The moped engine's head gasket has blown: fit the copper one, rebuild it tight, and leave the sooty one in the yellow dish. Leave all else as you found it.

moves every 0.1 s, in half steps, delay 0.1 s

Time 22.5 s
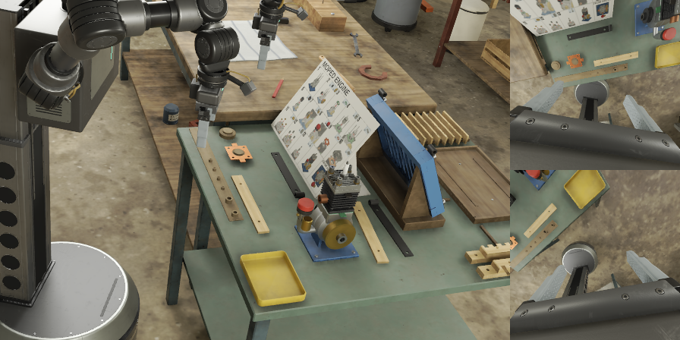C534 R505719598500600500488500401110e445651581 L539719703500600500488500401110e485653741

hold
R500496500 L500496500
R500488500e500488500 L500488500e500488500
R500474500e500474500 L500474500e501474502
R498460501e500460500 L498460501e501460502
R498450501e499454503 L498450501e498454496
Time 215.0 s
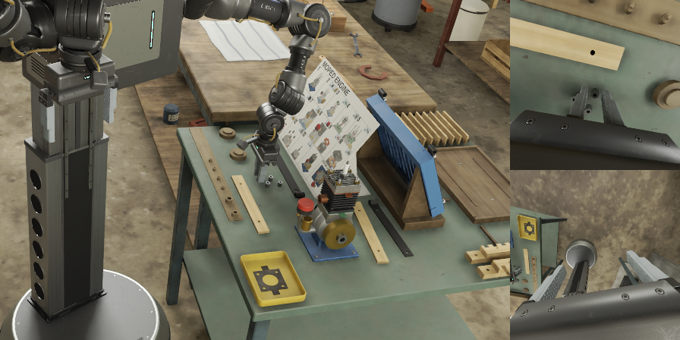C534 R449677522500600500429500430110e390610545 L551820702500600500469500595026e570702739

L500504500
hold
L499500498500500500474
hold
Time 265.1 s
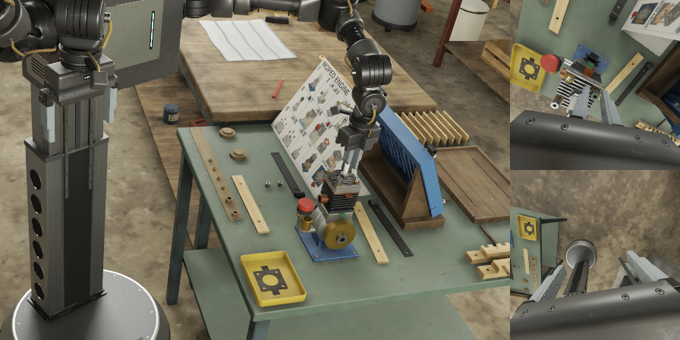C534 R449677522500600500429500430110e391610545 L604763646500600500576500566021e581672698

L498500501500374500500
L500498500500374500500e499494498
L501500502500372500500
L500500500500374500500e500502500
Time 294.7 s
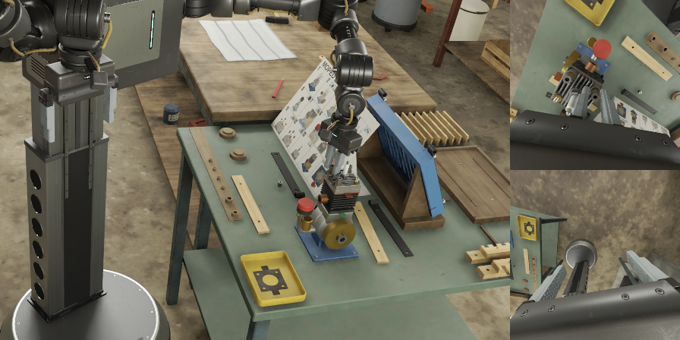C534 R449677522500600500429500430110e391610545 L592763642500600500421500562021e581671698

L499500498500374500500e501502502
L498502501500374500500e500496500
L500500500500374500500
L500498500500374500500e500496500
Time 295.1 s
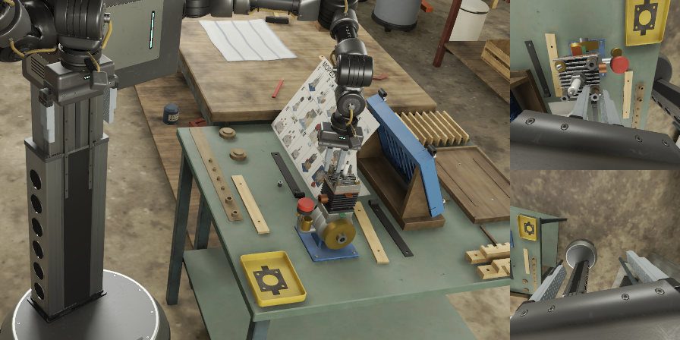C534 R449677522500600500429500430110e391610545 L592763642501600500400501490021e581671697

L499500503500372500500e499494498
L500498500500382500479
L498500501498422501500
L500500500498466501500
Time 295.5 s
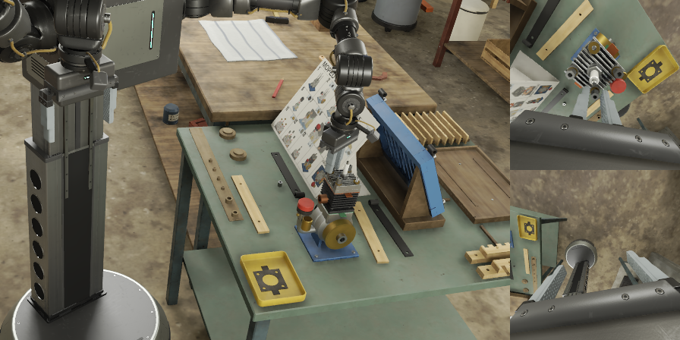C534 R449677522500600500429500430110e391610545 L592763642500600500442501418017e581671697

hold
L500500500500508500500
L500500500500550500500
L500500500500594500500e498486492
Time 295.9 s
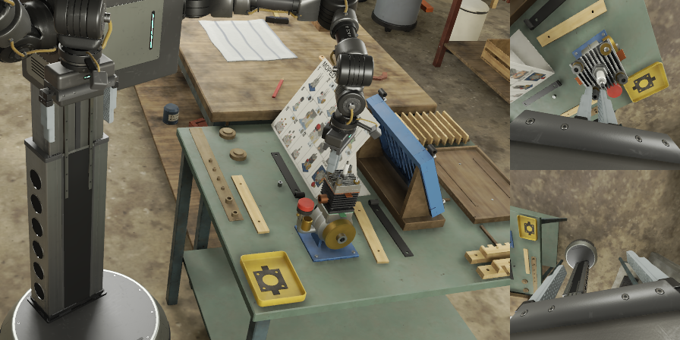C534 R449677522500600500429500430110e391610545 L592763642500600500454500411012e581672698

L500500500500620500500
L500500500500626500500
L500500500500626500500e497482490
L500500500500626500500
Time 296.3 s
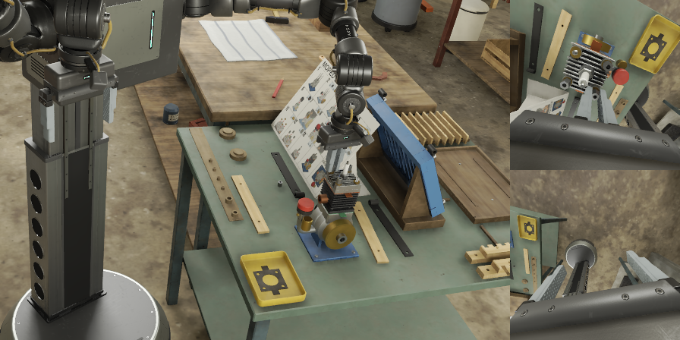C534 R449677522500600500429500430110e391610545 L592763642500600500403500476012e580668696

L500500500500626500500
L500500500500626500500
L500500500500626500500
L500500500500628500500
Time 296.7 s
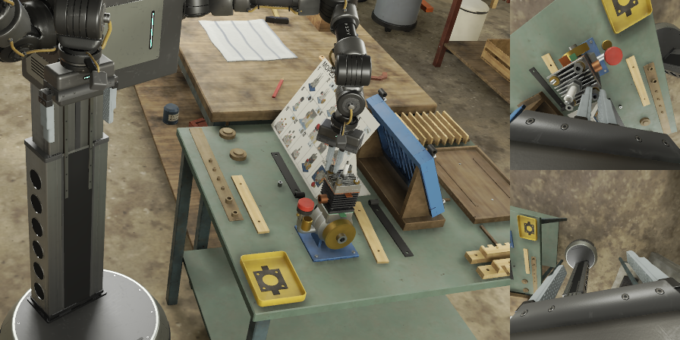C534 R449677522500600500429500430110e391610545 L592763642500600500413500549012e580666696

L500500500500628500500e501504502
L500500500500628500500
L500500500500626500500
L500500500500626500500e500500500
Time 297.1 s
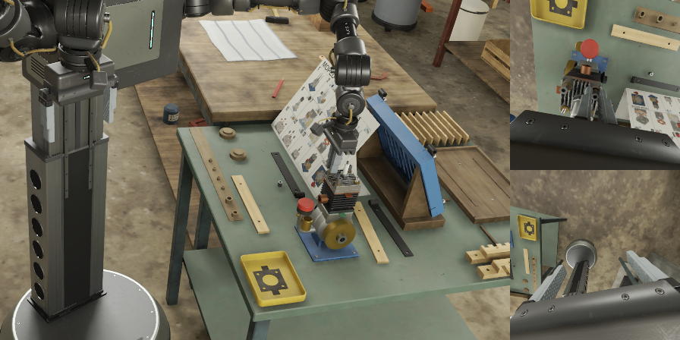C534 R449677522500600500429500430110e391610545 L591763642500600500482500598012e580665695

L500500500500626500500
L500500500500626500500e501504502
L500500500500626500500
L500500500500628500500e500502500
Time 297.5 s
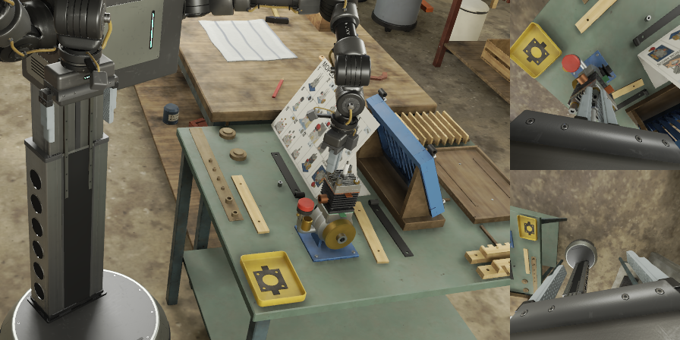C534 R449677522500600500429500430110e391610545 L591763642500600500563500578012e580665695

L500500500500628500500e501506502
L500500500500628500500
L500500500500626500500e500502500
L500500500500626500500
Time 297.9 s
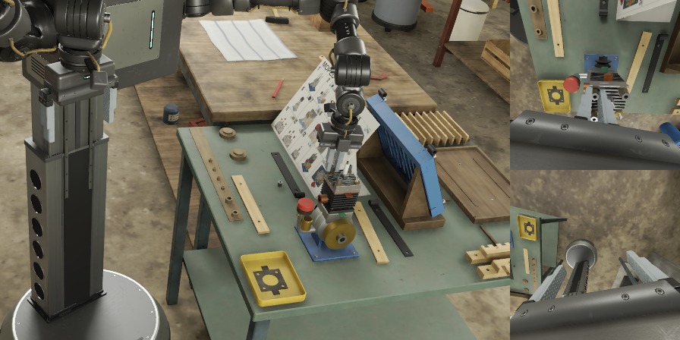C534 R449677522500600500429500430110e391610545 L592763642500600500600500501012e580665695

L500500500500626500500
L500500500500620500500
L500500500500578500500
L500500500500534500500
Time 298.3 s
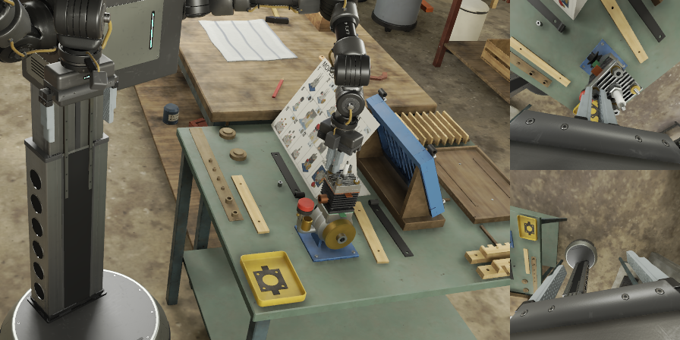C534 R449677522500600500429500430110e391610545 L592763642500600500566500425012e580664695

hold
hold
L500500500500500500510
L500500500500500500509
hold
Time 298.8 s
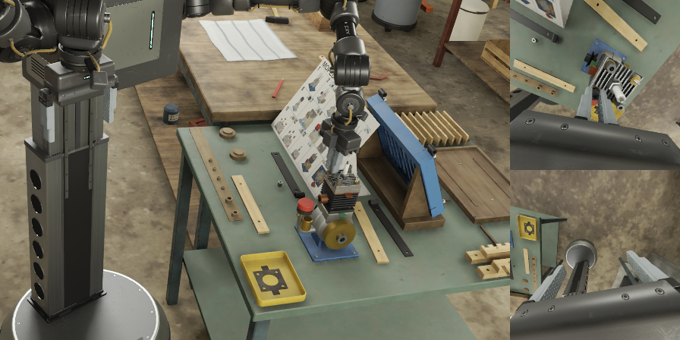C534 R449677522500600500429500430110e391610545 L592763642500600500554500416012e580663695

hold
L500500500500492500500
L498500501500450500500
L498500501500406500500
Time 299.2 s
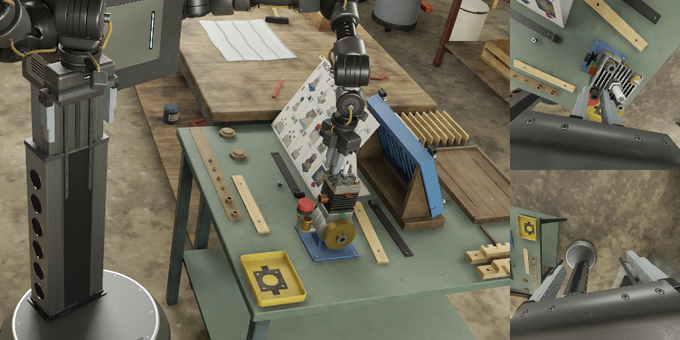C534 R449677522500600500429500430110e391610545 L592763642500600500556500417021e580664695

L500500500500380500500
L500500500500374500500
L500500500500374500500
L500500500500374500500e502514504
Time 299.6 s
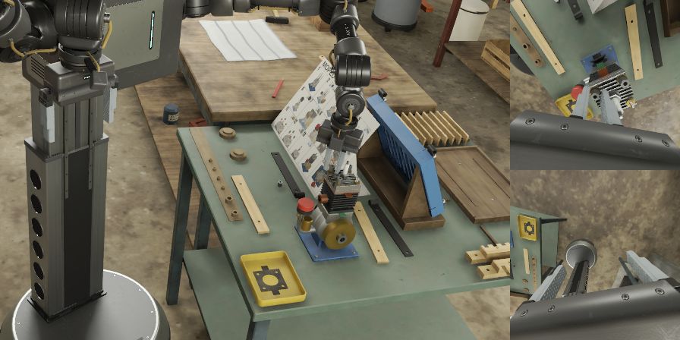C534 R449677522500600500429500430110e391610545 L592763642500600500597500476021e580667696

L500500500500374500500
L500500500500374500500
L500500500500374500500
L500500500500374500500e500502500
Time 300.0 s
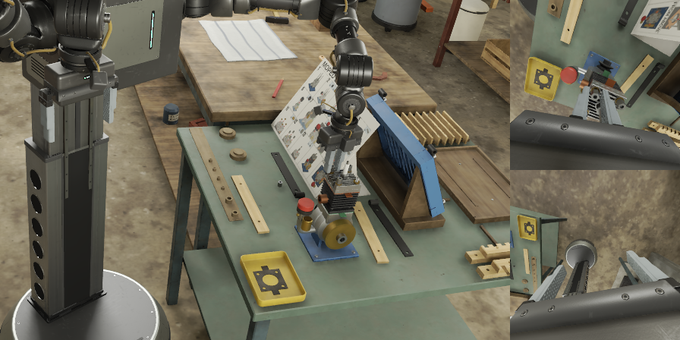C534 R449677522500600500429500430110e391610545 L592763642500600500581500559021e581671697

L500500500500374500500e500496500
L498498501500374500500
L498498501500374500500e499496498
L500500500500374500500
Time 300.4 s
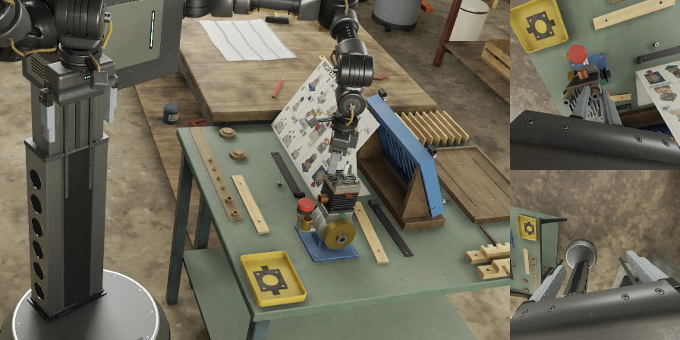C534 R449677522500600500429500430110e391610545 L592763642500600500507500600021e581672698

L500500500500374500500e500502500
L498500501500374500500e500496500
L500500500500374500500
L500500500500374500500e500502500
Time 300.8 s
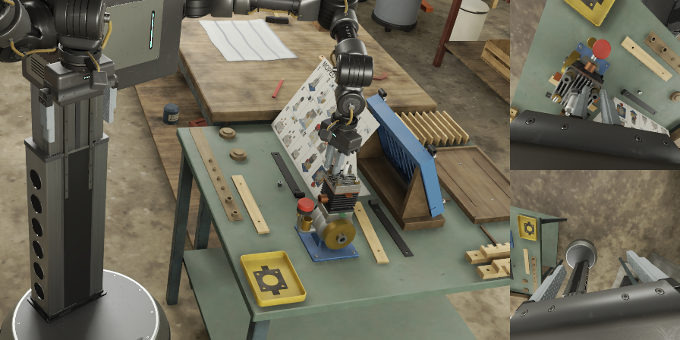C534 R449677522500600500429500430110e391610545 L592763642500600500421500562021e581671698

L500500500501374502500e500496500
L500498500500372500500
L499498498500374500500e501504502
L498502501500374500500e500496500
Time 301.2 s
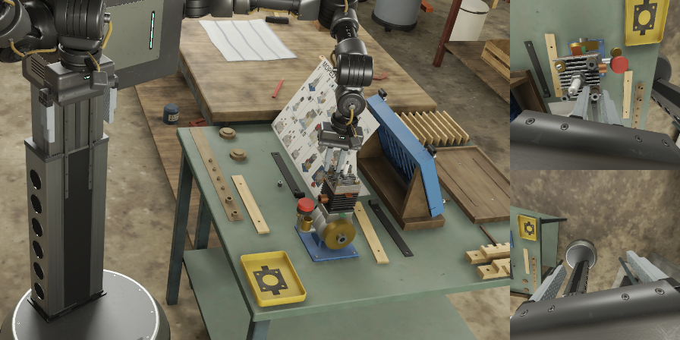C534 R449677522500600500429500430110e391610545 L592763642500600500400500490021e581671698

L500500500500374500500
L500500500500382500479
L500500500500422500500
L501500502500468500500
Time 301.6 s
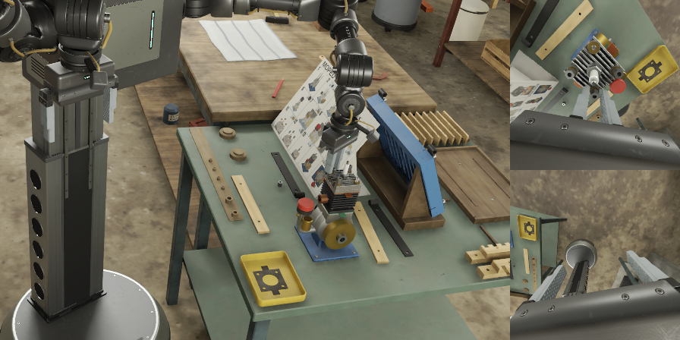C534 R449677522500600500429500430110e391610545 L591763642500600500449500414021e581673698

hold
hold
hold
L500500500500508500500e500494500
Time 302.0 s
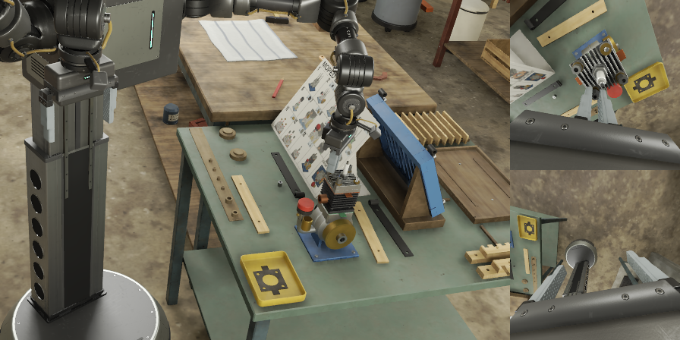C534 R449677522500600500429500430110e391610545 L592763642500600500455500411012e581673698

L500500500500548500500e499484498
L500500500500592500500
L500500500500620500500
L500500500500626500500
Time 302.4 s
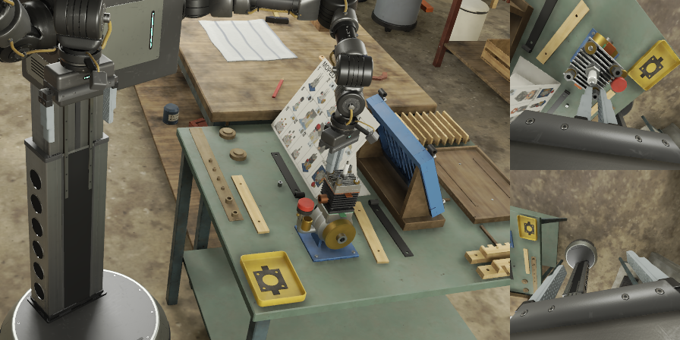C534 R448677522500600500429500430110e391610545 L592763642500600500423500437012e581671697

L500500500500626500500e497480490
L500500500500626500500
L500500500500626500500
L500500500500626500500
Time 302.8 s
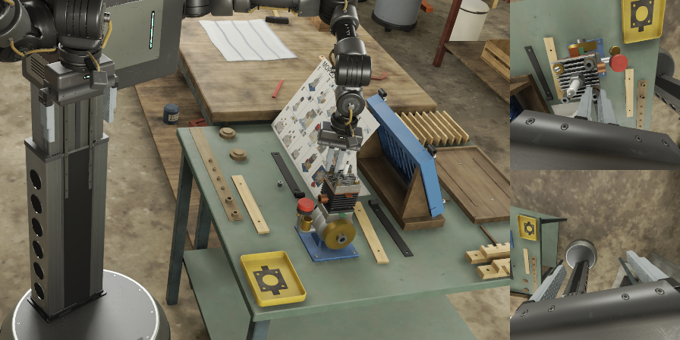C534 R449677522500600500429500430110e391610545 L592763642500600500402500518012e580668696

L500500500500628500500
L500500500500628500500
L500500500500626500500
L500500500500626500500e501504502
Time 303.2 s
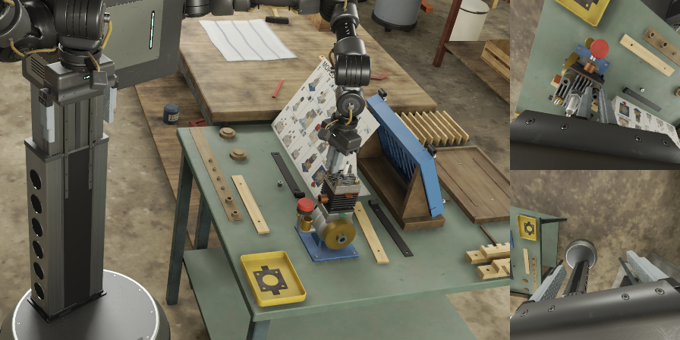C534 R449677522500600500429500430110e391610545 L591763642500600500451500587012e580665695

L500500500500626500500
L500500500500626500500
L500500500500626500500e500502500
L500500500500626500500
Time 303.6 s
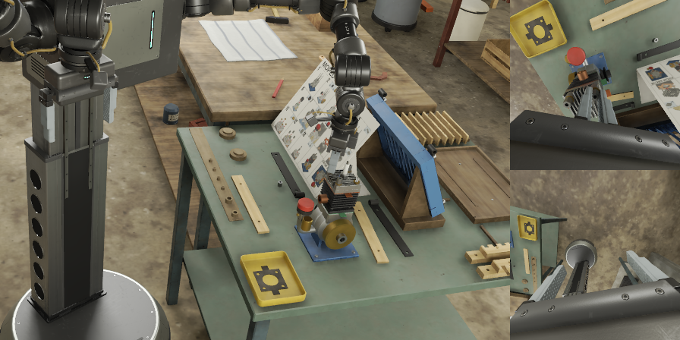C534 R449677522500600500429500430110e391610545 L591763642500600500535500594012e580665695

L500500500500628500500e502510504
L500500500500626500500
L500500500500628500500
L500500500500626500500e500498500
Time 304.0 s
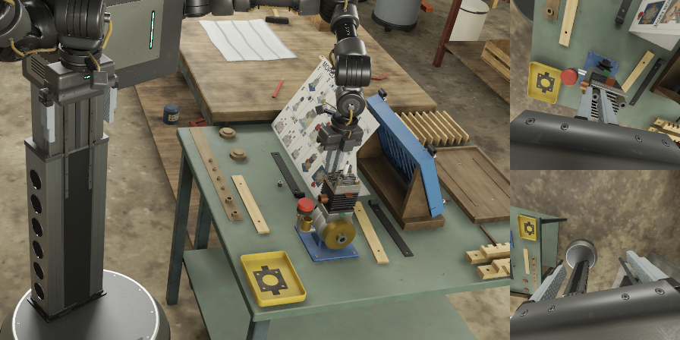C534 R449677522500600500429500430110e391610545 L592763642500600500594500533012e580666695

L500500500500626500500
L500500500498626501500e501504506
L500500500498626501500
L500500500500618500510
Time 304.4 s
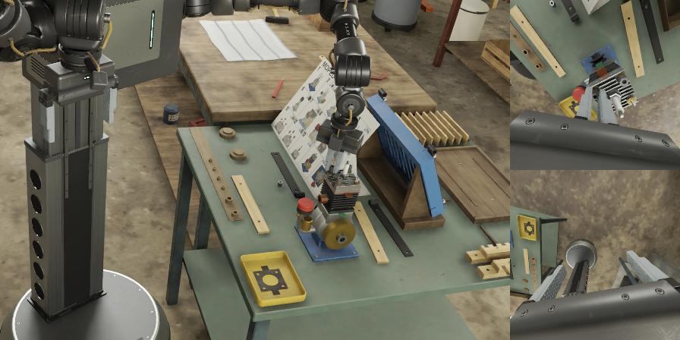C534 R449677522500600500429500430110e391610545 L592763642500600500586500449012e580665695

L500500500500578500509
L500500500500534500500
hold
L500500500500492500500
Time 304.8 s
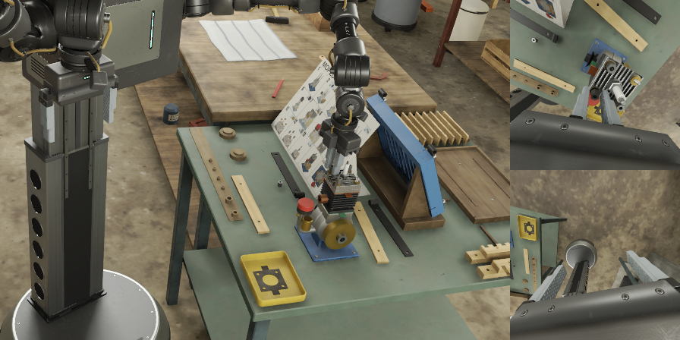C534 R449677522500600500429500430110e391610545 L592763642500600500554500416021e580664695

L498500501500450500500
L498500501500406500500
L500500500500380500500
L500500500500374500500
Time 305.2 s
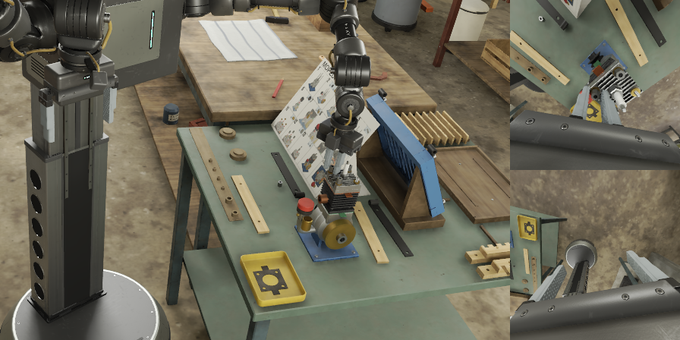C534 R449677522500600500429500430110e391610545 L591763642500600500584500446021e580666695

L500500500500374500500
L500500500500374500500
L500500500500374500500e502510508
L500500500500376500500
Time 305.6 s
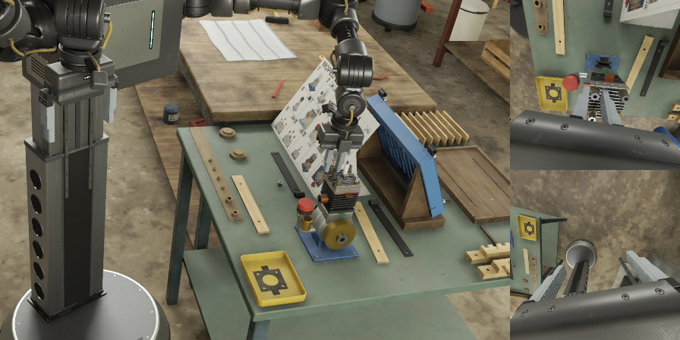C534 R449677522500600500429500430110e391610545 L592763642500600500592500540021e581671697

L500500500500374500500e500504500
L498500501500374500500e499498498
L500498500500374500500
L498498501500374500500e499500498
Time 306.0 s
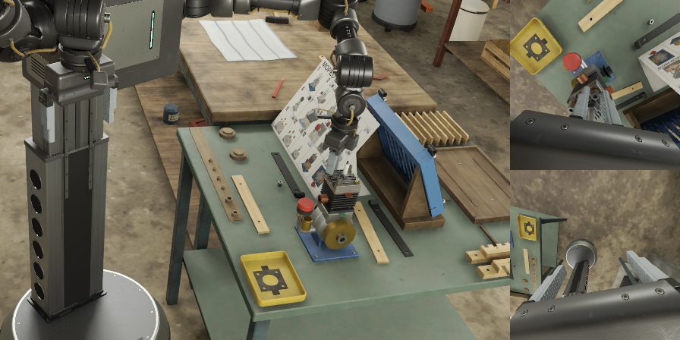C534 R449677522500600500429500430110e391610545 L592763642500600500539500592021e581671697

L500500500500374500500
L499500498500374500500e501504502
L501502502500374500500e500498500
L500500500500374500500e499492498
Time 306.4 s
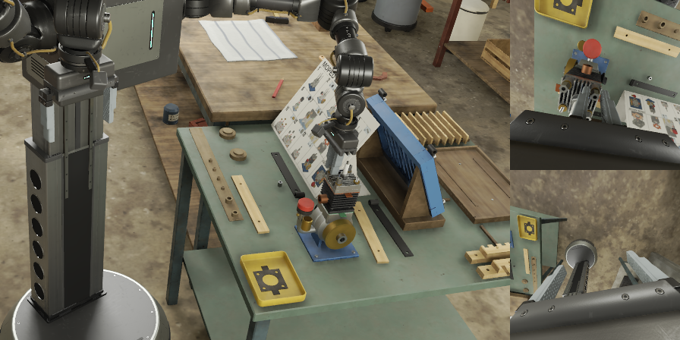C534 R449677522500600500429500430110e391610545 L591763642500600500454500589021e581672698

L500498500500376500500
L498498501501372502500e500498500
L500500500501374502500
L500500500500374500500e500502496
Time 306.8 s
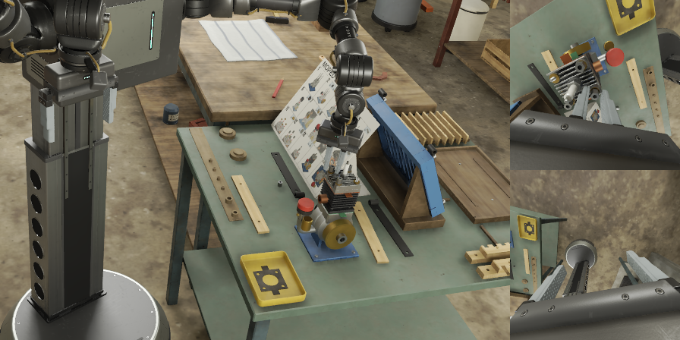C534 R449677522500600500429500430110e391610545 L592763642500600500402500522021e581672698

L498502501500374500500e500500500
L500498500500372500500e499494498
L500500500500374500500
L500498500500382500479
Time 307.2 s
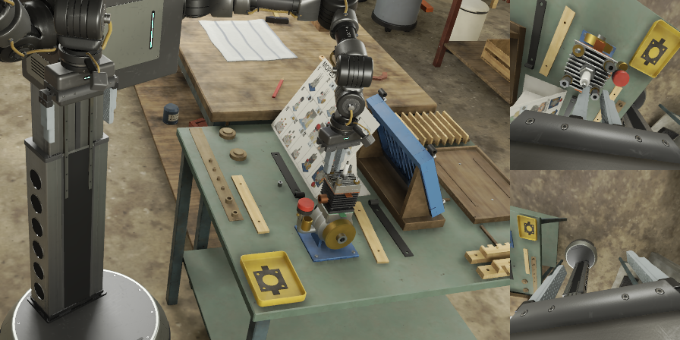C534 R449678522500600500429500430110e391610545 L592763642500600500420500440021e581671698

L498500501500422500500
L501500502500466500500
L500500500
hold
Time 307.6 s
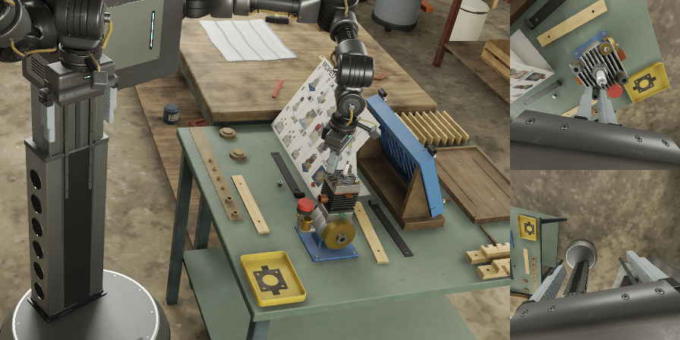C534 R449677522500600500429500430110e391610545 L592763642500600500455500411012e581674698

hold
hold
L500500500500550500500e499488498
L500500500500598500500
L500500500500624500500
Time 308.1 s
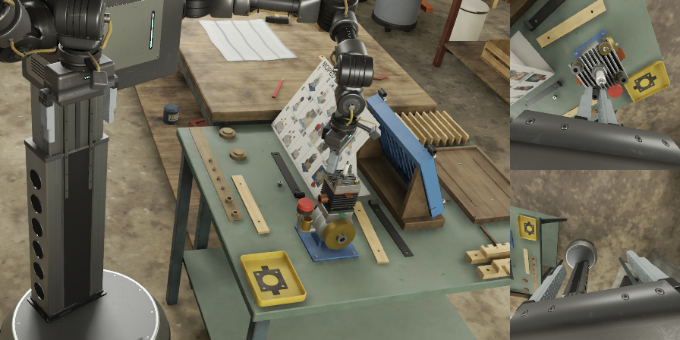C534 R449677522500600500429500430110e391610545 L592763642500600500446500416012e581673698

L500500500500624500500e498482492
L500500500500626500500
L500500500500628500500
L500500500500626500500
